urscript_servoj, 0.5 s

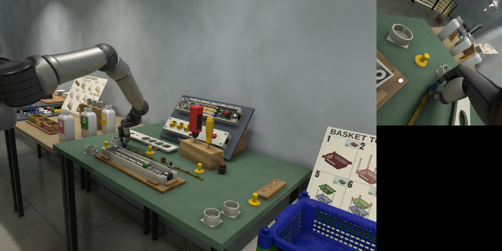R joints 110 6 4 69 47 -43 -114, 572 -80 26, 0 0 -100, 27 96 0, 5, tips 13 25 104, 14 49 106, 6 37 57, -8 34 51. Torso joints 763. Base. Camera -364 -844 433, 87 42 -26, 44 -89 5
servoj([1.9150, 0.0962, 0.0784, 1.1961, 0.8180, -0.7582, -1.9891])
rq_move(238)
set_thumb([0.013, 0.025, 0.104])
set_index([0.014, 0.049, 0.106])
set_middle([0.006, 0.037, 0.057])
set_ring([-0.008, 0.034, 0.051])
set_torso([0.763])
set_base([0.000, 0.000, 0.0000])

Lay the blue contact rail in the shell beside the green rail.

servoj([2.1344, 0.0938, 0.0523, 1.3537, 0.8098, -0.7609, -1.8925])
rq_move(255)
set_thumb([0.014, 0.038, 0.100])
set_index([0.015, 0.037, 0.101])
set_middle([0.006, 0.037, 0.054])
set_ring([-0.008, 0.034, 0.049])
